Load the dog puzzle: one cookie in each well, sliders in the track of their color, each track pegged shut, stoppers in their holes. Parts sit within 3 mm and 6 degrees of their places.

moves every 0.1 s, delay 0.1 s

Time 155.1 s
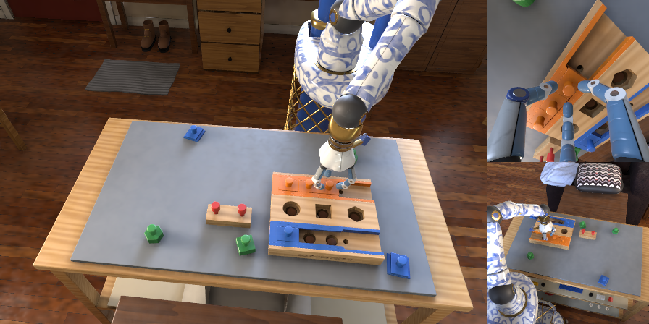C549 R560690399503600501501501400038t500473647i523513647m476514647e600582452

R465490522500499500500
R456496528e480492503
R454500530
R453502530500500501500
R453502529
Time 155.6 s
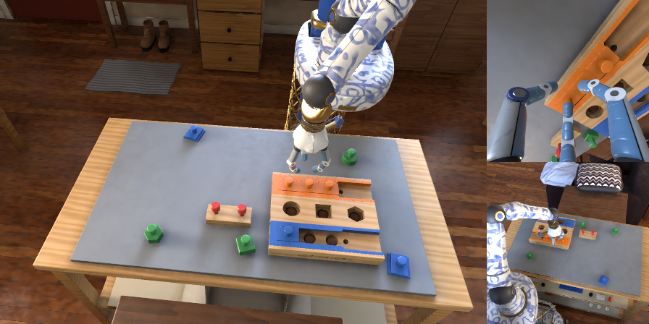C549 R542685410503600501502501400038t500473647i523513647m476514647e591577454

R454503530
R453503530500499501500e472502499
R453502530
R453502530
R454503530
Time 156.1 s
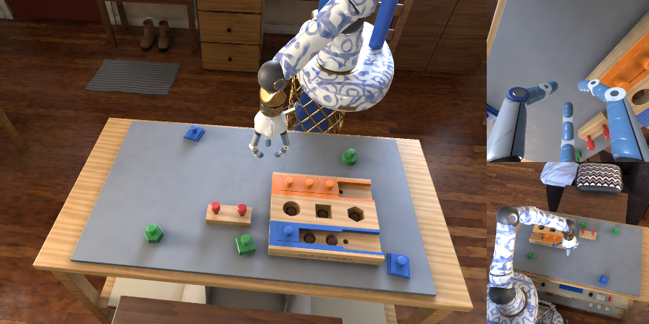C549 R517687425502600500503500400038t500473647i523513647m476514647e575576454

R453503530
R453502530500500501500e468508502
R453502530
R454503530500499501500
R453502530
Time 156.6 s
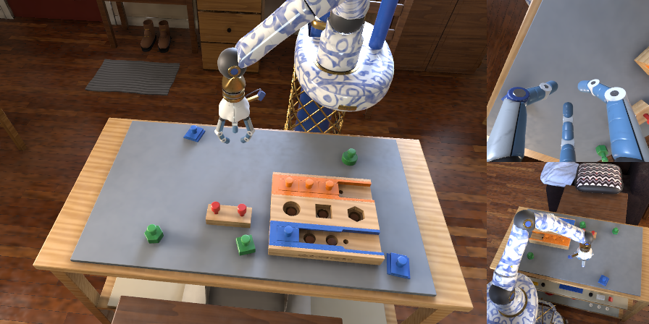C549 R493688440502600500503500400038t500473647i523513647m476514647e557580456

R453502530
R454503529500500502500e467516508
R457505528
R465507523
R474508517
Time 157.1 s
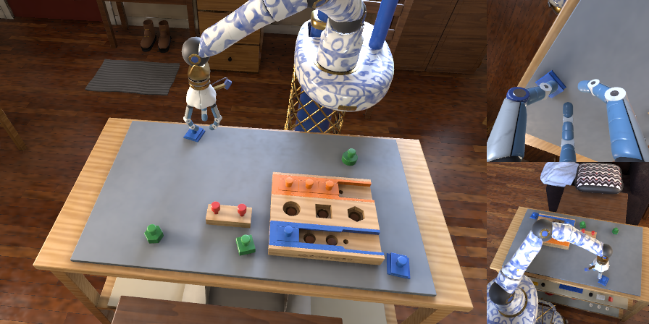C549 R469690455501600500504500400038t500473647i523513647m476514647e539587460

R484508510500499501500
R492507505
R498504502
hold
R500500500
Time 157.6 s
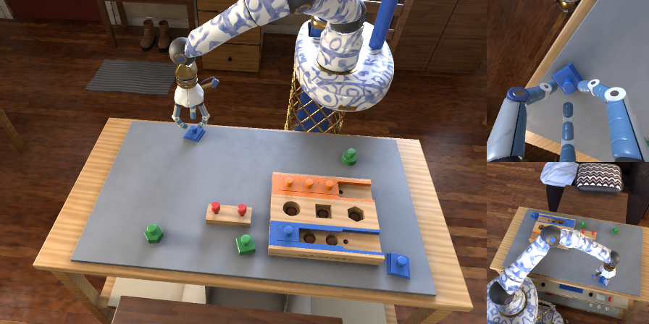C549 R461694460500600500505500400038t500473647i523513647m476514647e532591463

hold
hold
R500505499
R500511498t500501500i499500500m501499500
R500516499t500505498i495497498m506496498
R500516499t500503500i498499500m503498500
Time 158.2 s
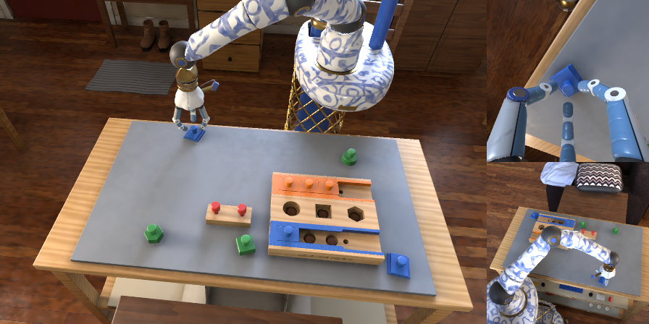C549 R460697460500600500505500400037t500474647i523513647m477514647e531593462

R500513500t500507500i494497500m506496500
R500508500t500510501i491495501m509495501
R500504500t500508500i493496500m507496500
Rt500507497i491494496m510494495
Rt500514492i483490489m518490488
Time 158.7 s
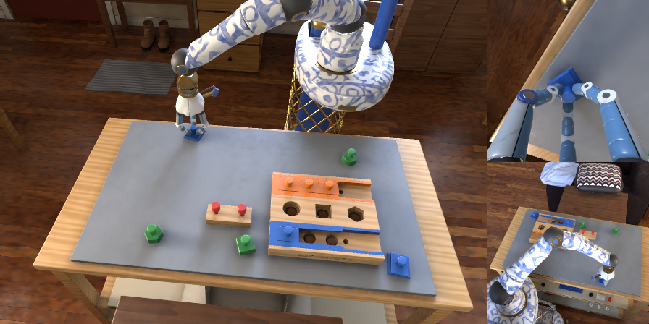C549 R460702460500600500505500400016t500484647i514508647m487508647e529596462

Rt500520489i476486483m524486483
Rt500519489
hold
R500499500
R500494500
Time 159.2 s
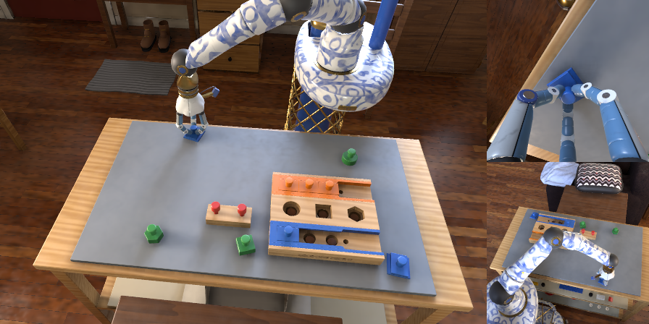C549 R460702460500600500505500400012t500487645i513508645m489506645e529596462

R501488500500501500500
R504482496500504500500e510492497
R509479491500507500500e515490494
R519479482500509500500i477485483m522488485e522486491
R528481474500510500500t500517490m523491485e528485488
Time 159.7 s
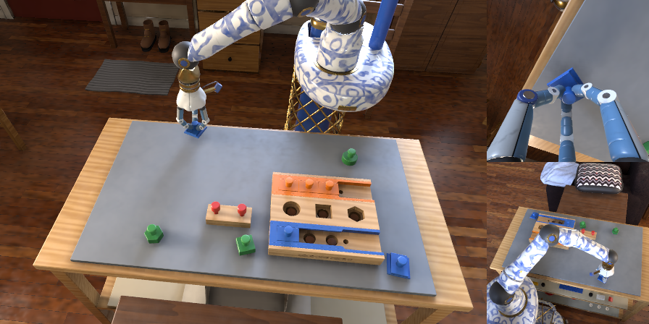C549 R463694457500600500498500400011t500488645i513509645m487503645e533592461

R536486468500511499500i477483483m525495486e533487485
R540490464500512499500
R540492463500512500500
R540493463500511500500
R541493463500511499500t500516491i478483483m525496485
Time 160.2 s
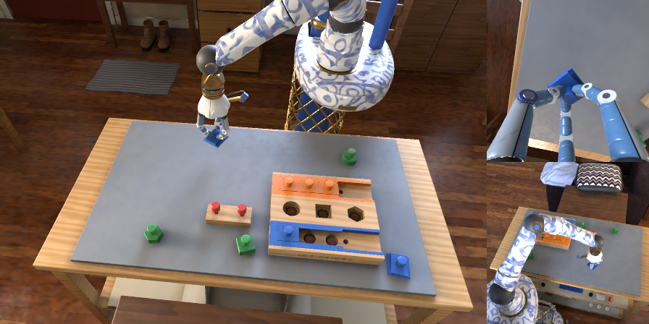C549 R482688440499600500478500403011t500488645i513509646m488503645e550585454

R541494463500511499500e535498489
R541494463500512499500e535501489
R541494463500512499500e533501491
R540493463499511499500i476483482m524496486e531501493
R540493463499511499500
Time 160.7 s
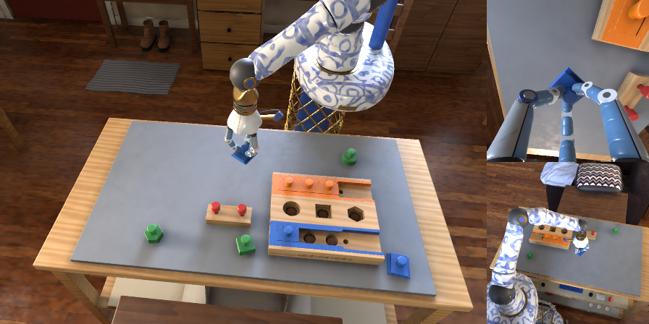C549 R506684419500600500456500410011t500488644i515507646m490505645e572584448

R540494463500511500500
R541494462500512500500t500515492i473485482
R540493463500512499500
R541493463499511499500
R540494463499511500500t501514492i472486481e524510495
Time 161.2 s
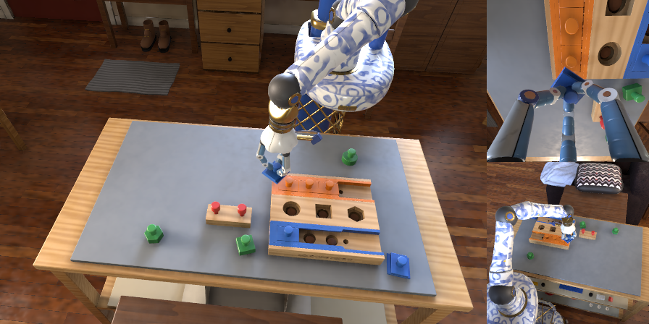C549 R525681402500600500440500420011t500489644i517507646m491507644e584586447

R541493463499511500500e523513494
R540493462500512499500i471487481m521493487
R540494463500512499500
R540495464499511500500
R541495463499511500500t501513493i471487480
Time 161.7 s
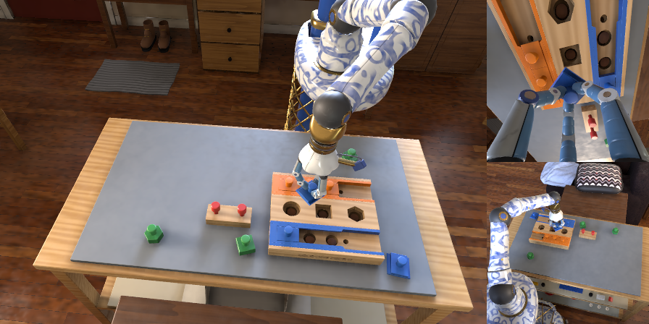C549 R547678382500600500424500435011t500489644i517507646m491507645e595592444

R540498462499512499500
R539503463499512499500
R539510464499511499500
R536516467499511500500t501513493i470487480
R525522476499511500500t501512493
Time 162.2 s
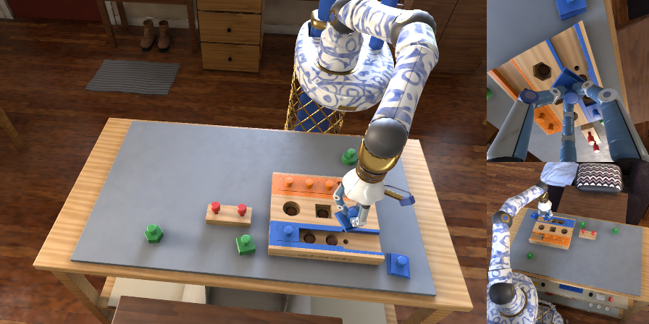C549 R568680364500600500412500452011t500489644i516507646m491507645e598604439

R515525485499511499500t501512493i470487479
R507521493499509499500t502512493
R502514497499507499500t502512493
R500506499t502512493
Rt502512494i469488479
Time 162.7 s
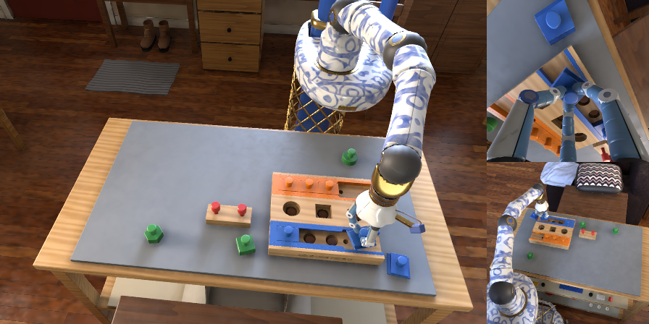C549 R575690358500600500406500467011t500489644i516508646m490507645e596615436

R499500500t502512494
Rt502512494
Rt502512493m521494487
Rt502511493
Rt502511493i470487478
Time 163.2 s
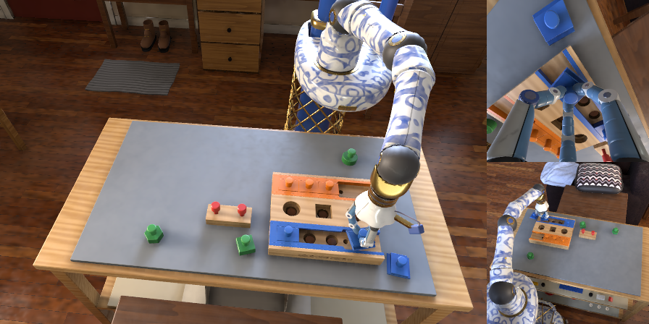C549 R574690358501600499406500467011t500489645i515509646m490506645e596615436

Rt502511494
R500499500500501500500t502511494
R500497501500505500500t502511494e504502500
R501495501499509499500t502511495m522496488
R502498501499512499500t502511495
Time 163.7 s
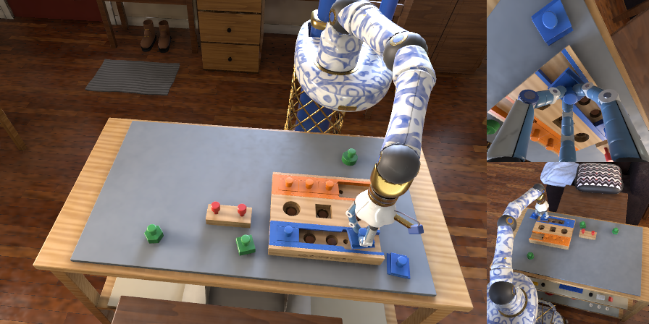C549 R574689358500600499404500471011t500489644i514509646m489506645e596615436

R502500501499514498500t502511495
R501503501500512499500t502511494m523496487
R501504501500508499500t502511494
R500503500500504499500t502510494i471486479m523497487
R500501500500502500500t502510494
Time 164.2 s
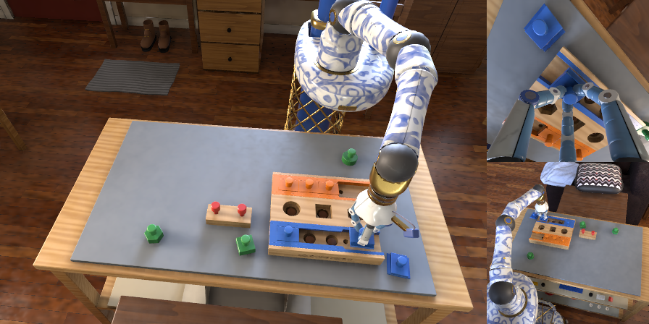C549 R575690359503600498401502490011t500489645i514509646m489506645e598615436

Rt502510494
Rt502510494
Rt502510495
Rt502510495m523498488
Rt502510495i471485478
Rt502510495
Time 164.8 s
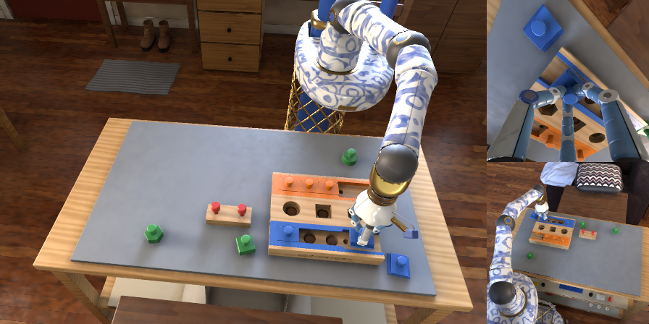C549 R575690358502600498400502491011t500489645i514509646m489506645e598615436

R500500500500499500500t502510495
R500502500502496499500t502510495
R500504499503493499500t502510495
R499506499503495500500t502510495
R500507500501498500500t502510495
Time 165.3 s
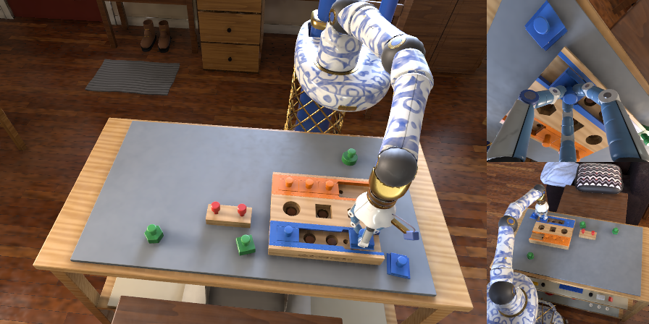C549 R575691358503600501401503485011t500489645i514509645m489506645e596617435

R500509500t502510495
R500510500t502510495
R500507500t502510495
Rt502510495
Rt502510494
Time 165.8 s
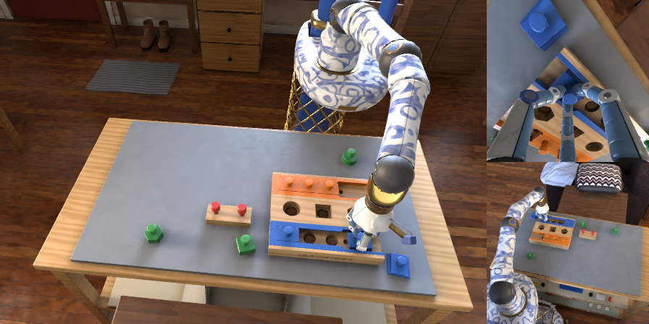C549 R575696358503600502401503484011t500488645i514509645m489506645e595620435

Rt502510494
R499500500t502510494
R493500501t502510495
R486500502t502510495
R477500502t502510495
R471500503t502510495
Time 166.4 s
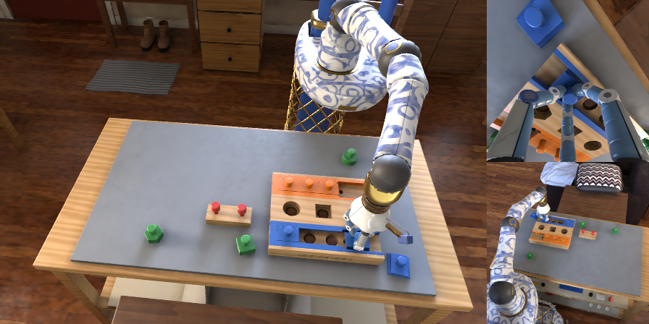C549 R573696359503600502401503484011t500488645i514508645m489506645e593619435

R465500504t502510495
R462500504t502510495
R461500504t502510495
R464500504t502510494
R471500504t502510494
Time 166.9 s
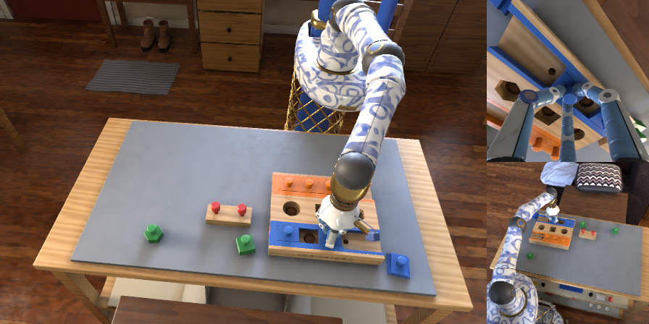C549 R555696360503600502401503484011t500488645i514508645m489506645e583620434

R477500503t502510494
R485500502t502510495
R491500501t502510495
Rt502510495
R498500500t502510495
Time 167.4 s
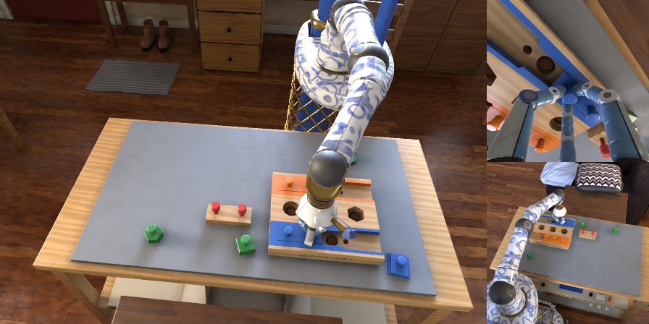C549 R544696361503600502401503484012t500488645i514508645m489506645e575621434

Rt502510495
Rt502511495
Rt502508496i477489485m516495491
Rt501503499i491496496m506500498
R499499500t500499500i500501500m500501500
R499498500i501501500m499502500
Rt500499500i501501500m499502500
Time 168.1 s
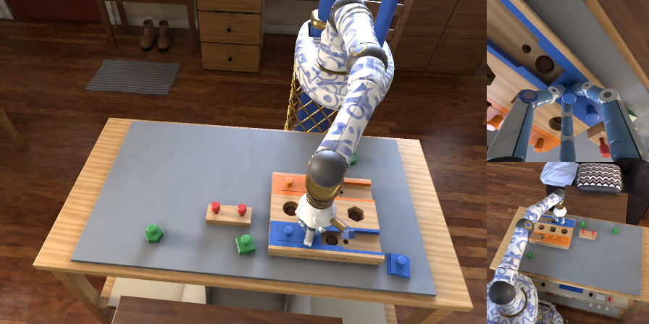C549 R544695361503600502401503484014t500486646i516508646m488505646e575621434

Rt500499499i501501499m498502499
Rt500494499i504503500m494504500
Rt500491500i506504501m492505501
Rt500491500
R500499500t500496501m496503501
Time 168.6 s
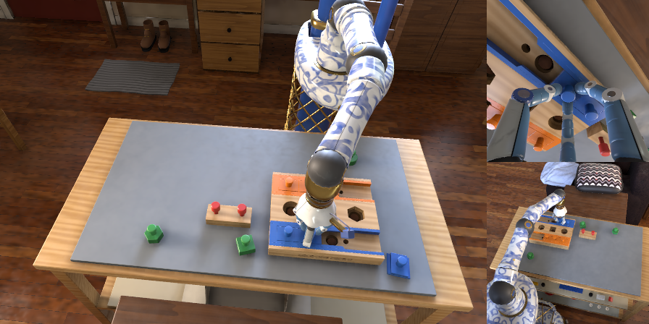C549 R544695361503600502401503484027t500479645i520511646m483510646e575621434

R500496500t500497501m496502501
R500492501i501501500
R500486501m498501500
R501483500500499500500
R503484499500495500500e504496501
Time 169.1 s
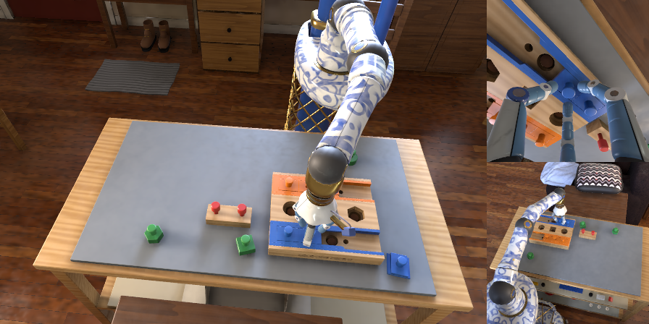C549 R544692361503600501401503484037t500473647i523513646m477513647e575619434

R507487498499490500500e507495500
R514491497499486500500
R519493495498483500500
R521496494498482500500
R522498493498481501500
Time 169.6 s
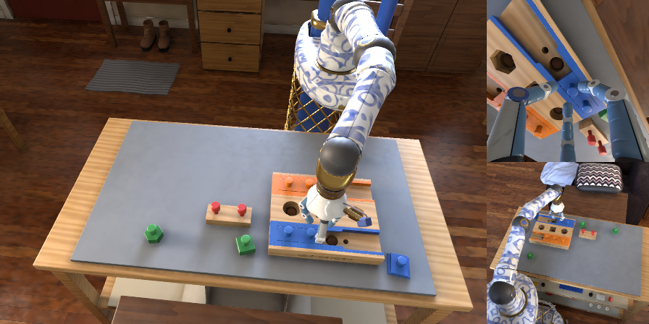C549 R549686360503600500406503465038t500473647i523513646m477513646e579616434

R522500494498482501500
R523501494497482500500
R522501494497482500500
R522501494498481501500
R522502494498481501500
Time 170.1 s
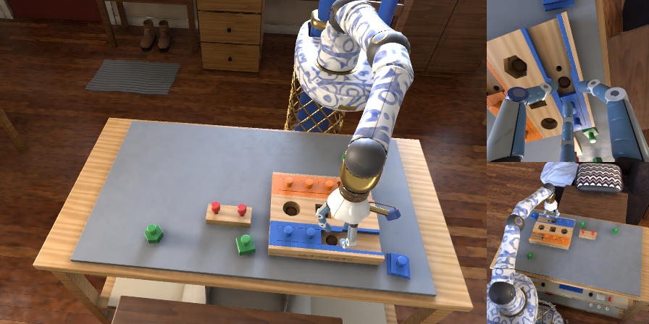C549 R560686357503600496423500436038t500473647i523513646m477513646e586614435

R523502493498482501500
R522502494498482501500
R522502494497482502500
R522502493497482502500
R522501494498482502500
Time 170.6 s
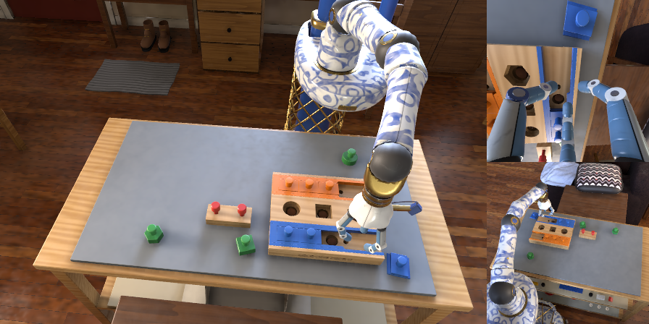C549 R572687353502600493449495414038t500473647i523513646m477513646e592613436

R522502494498481501500e510505500
R522502494498482501500
R522502494498482502500
R522503493498482502500
R522503494498482502500
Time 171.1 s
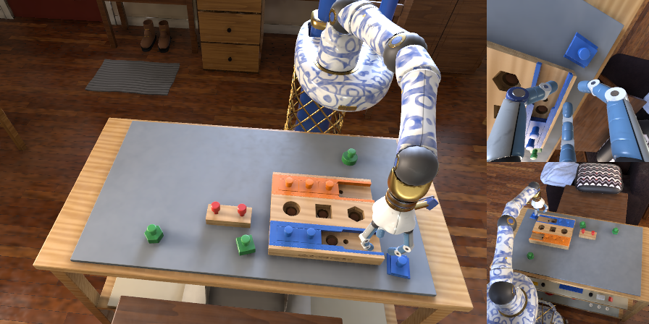C549 R584688350502599490479491403038t500473647i523513646m477513646e597615436

R522504494497482502500
R521504494497482502500
R520505494498482503500
R516507495498482503500
R511508497498483503500
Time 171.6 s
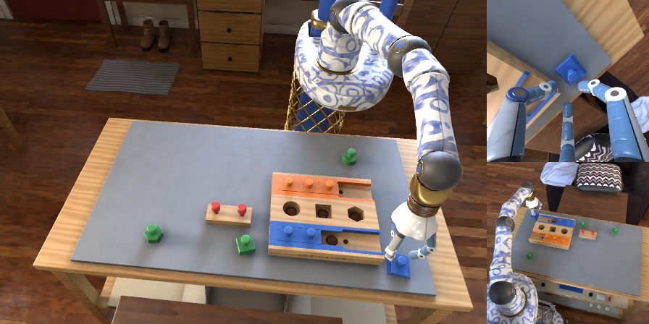C549 R595690347502599487513486402038t500473647i523513646m477513646e600618436

R506506498498486502500
R503504499499490501500
R501502499499494501500
hold
hold
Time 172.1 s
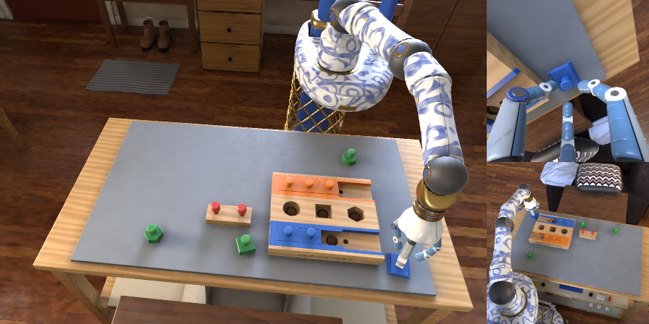C549 R598693346501599484535485407038t500473647i523513646m477513646e601620436

R500500501
hold
hold
hold
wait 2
R499505499
